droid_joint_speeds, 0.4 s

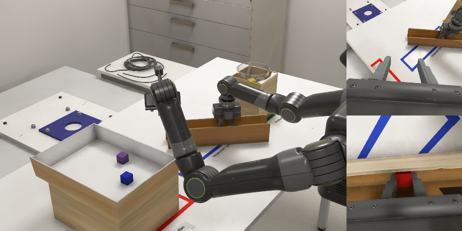R joints 59 15 37 15 -96 47, 704 -282 48, 1 0 -100, -72 -69 0, 29. L joints 59 22 87 53 -97 -17, 695 145 342, 51 -57 -64, -74 -67 0, 55. Torso joints 634. Camera -249 1275 1111, 55 -69 -48, -79 -61 -2

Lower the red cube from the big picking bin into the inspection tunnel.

[0.04, -0.02, -0.22, -0.01, 0.16, -0.03, 0.83, 0.00, 0.00, 0.00, 0.00, 0.00, 0.00, 0.50, 0.000]
